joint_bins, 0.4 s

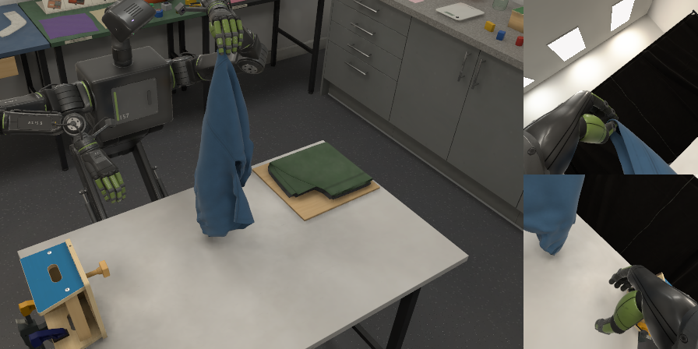R joints 134 71 -124 138 63 -60 65, 422 -224 204, 18 4 -98, 97 18 18, 73, tips 15 3 125, 21 91 125, 4 90 125, -13 91 122, -27 90 109. L joints 116 26 -47 84 55 -78 33, 536 88 637, 70 -24 -67, -63 24 -74, 0, tips 17 -48 121, 23 -60 126, 4 -55 124, -12 -52 122, -27 -53 109. Torso joints 320. Base. Camera 1728 -628 1315, -64 46 -62, 56 83 5

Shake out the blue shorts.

128 128 128 128 128 128 128 192 128 128 128 128 128 128 128 128 128 128 128 128 128 128 128 137 119 118 120 109 118 141 0 128 128 128 128 128 128 128 128 128 128 128 128 128 128 128 128 128 128 128
